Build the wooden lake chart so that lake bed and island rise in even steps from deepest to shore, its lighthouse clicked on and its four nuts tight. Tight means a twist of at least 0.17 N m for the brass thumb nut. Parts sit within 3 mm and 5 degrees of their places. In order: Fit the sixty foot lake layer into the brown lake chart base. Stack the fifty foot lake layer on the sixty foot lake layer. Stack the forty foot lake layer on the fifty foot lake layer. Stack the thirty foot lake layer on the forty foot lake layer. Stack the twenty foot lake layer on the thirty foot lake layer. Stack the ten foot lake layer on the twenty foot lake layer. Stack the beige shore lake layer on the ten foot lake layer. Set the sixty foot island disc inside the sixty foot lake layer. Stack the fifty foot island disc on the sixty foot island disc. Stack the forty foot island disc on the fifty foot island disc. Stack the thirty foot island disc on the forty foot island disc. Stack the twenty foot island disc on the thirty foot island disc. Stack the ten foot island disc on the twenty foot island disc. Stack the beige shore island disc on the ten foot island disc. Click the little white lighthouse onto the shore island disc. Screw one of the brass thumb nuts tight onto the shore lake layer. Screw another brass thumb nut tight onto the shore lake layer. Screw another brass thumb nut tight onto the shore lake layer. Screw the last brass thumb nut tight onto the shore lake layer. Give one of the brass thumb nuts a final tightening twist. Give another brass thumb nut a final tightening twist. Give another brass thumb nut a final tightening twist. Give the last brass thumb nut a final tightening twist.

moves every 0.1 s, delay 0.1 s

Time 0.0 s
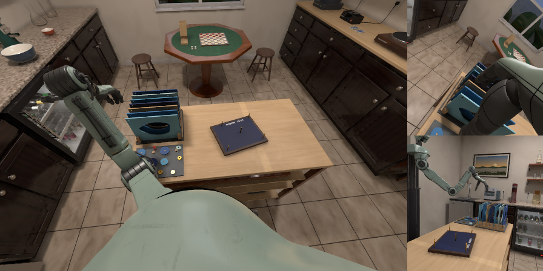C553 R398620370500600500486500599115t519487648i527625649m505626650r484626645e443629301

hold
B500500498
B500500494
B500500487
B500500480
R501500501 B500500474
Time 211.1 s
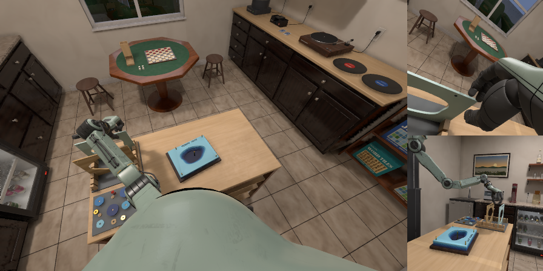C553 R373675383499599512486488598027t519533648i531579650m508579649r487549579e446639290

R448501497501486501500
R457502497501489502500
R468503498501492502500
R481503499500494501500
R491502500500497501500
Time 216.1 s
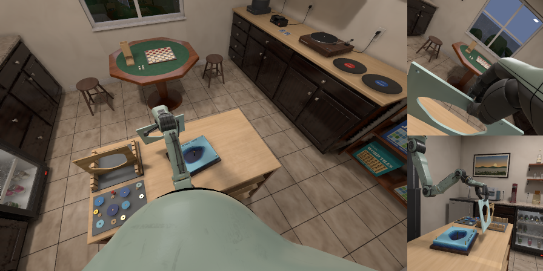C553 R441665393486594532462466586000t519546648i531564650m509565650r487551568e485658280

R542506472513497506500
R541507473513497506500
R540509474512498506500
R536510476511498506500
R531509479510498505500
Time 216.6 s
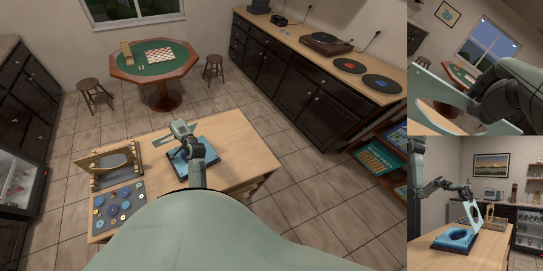C553 R463668378474581552463442572000t519546648i531564650m509565650r487551568e496666250

R529509481509498505500
R529510482508498505500t506530486m498485491r500501499
R528510482508498505500
R528510482509498505500
R530510481509498505500
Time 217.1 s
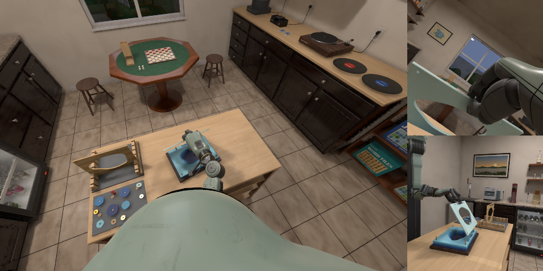C553 R479672368464568564467427560000t520546648i532565650m509566650r487552567e495665233

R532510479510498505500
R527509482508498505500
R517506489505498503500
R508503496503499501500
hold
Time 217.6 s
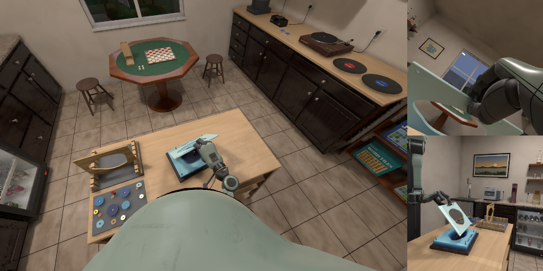C553 R492676359458555572472416547000t520547648i532565650m509566650r487552567e490665230

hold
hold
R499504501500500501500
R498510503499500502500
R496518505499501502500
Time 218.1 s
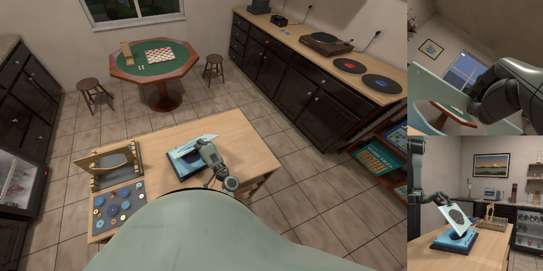C553 R492677360458554572473416547000t520547648i532565650m509566650r487552567e490665230

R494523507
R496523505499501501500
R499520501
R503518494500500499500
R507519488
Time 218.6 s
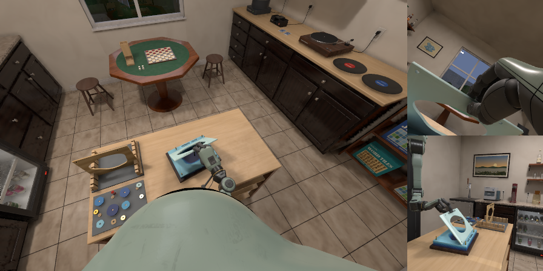C553 R491689362458555572475416549000t520547648i532565650m509566650r487552567e492665232

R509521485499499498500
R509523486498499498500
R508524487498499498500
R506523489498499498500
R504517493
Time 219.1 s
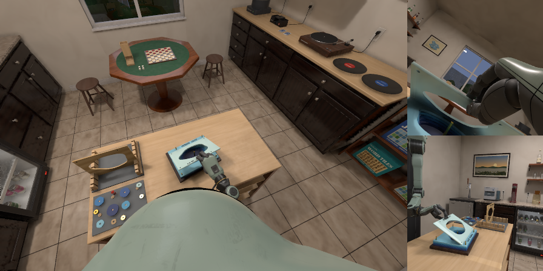C553 R495701354458557571472418550000t520545648i531564650m509564648r487552567e490665232

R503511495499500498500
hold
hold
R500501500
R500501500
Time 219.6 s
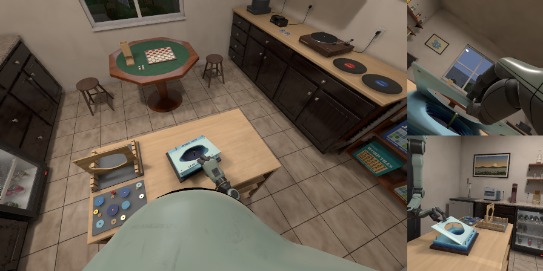C553 R496705352459558570470419550000t520544648i531564649m509564648r487552567e490665232

Rt504525491i497489496m499491496
R501503500t501509498i499496499m499497499
R501508499t500500499i500501500m500501500
R502514497t500500499
R502517497i500502500m500502500
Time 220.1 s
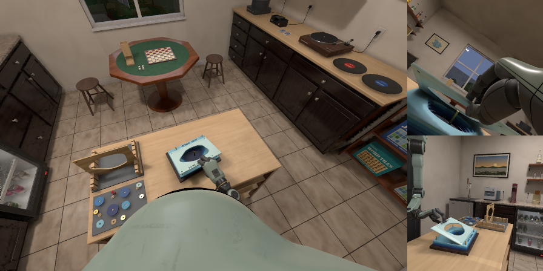C553 R496707352459558570470419550004t520541649i531564650m508564648r487552567e490665233

R502517497t500501500
R501515498t500499500i500503500m500504500
R501513499t500496500i500509500m500508501r500499503
R501510499t500492499i501514499m500511501r500497507
R502505496t500488499i500514500m500512501r500497508
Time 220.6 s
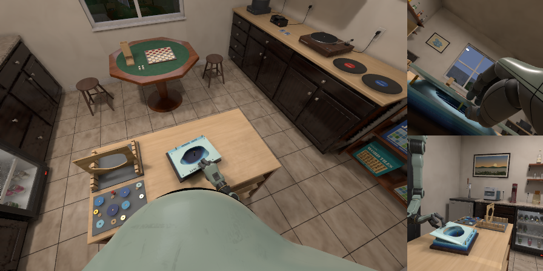C553 R497716351459558570470419550014t520538649i531571650m508571649r487551569e492666236

R503501493t500487499i499511500m500512500r500498508
R505498491t500489501i499510501m500512501r500500506
R505494490i499508501m500510501r500500504
R505490492
R503487494i500502500
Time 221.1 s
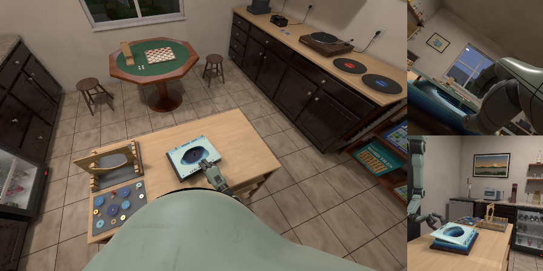C553 R499715346459559570470419550048t519522649i531589650m508589650r487549579e490665234

R502484497
R500483499499499500500
R499483501499496498500
R497482503498492495500
R495482505497487492500
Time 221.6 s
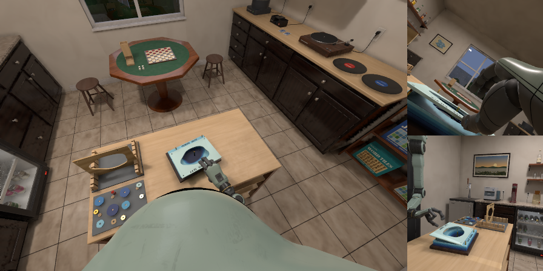C553 R500706345458561567466421550049t519522649i531590650m508590650r487548580e488665232

R492484505496483490500
R488488506495481489500
R484492507495480488500
R482496507495479488500
R480498508495479488500
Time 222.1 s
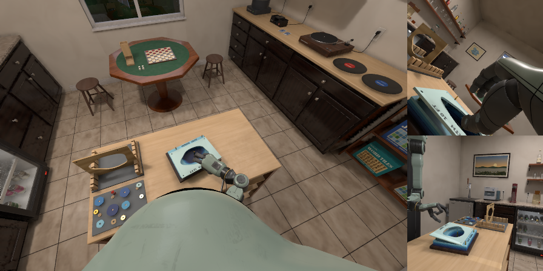C553 R493700348453575546435435540049t519522649i531590650m508590650r487548580e495666240

R479500508494479488500
R478501507494480488500
R478503507495480488500
R477505507495479488500
R477506507495480488500
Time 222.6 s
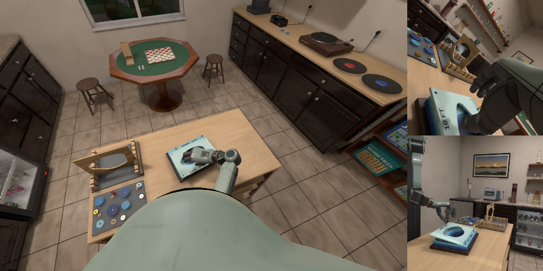C553 R481702351460589520411457515049t519522649i531590650m508590650r487548580e502665257

R477507507495480488500
R477508506495480488500
R477508506495480488500
R477509506495480488500
R477511506495480488500
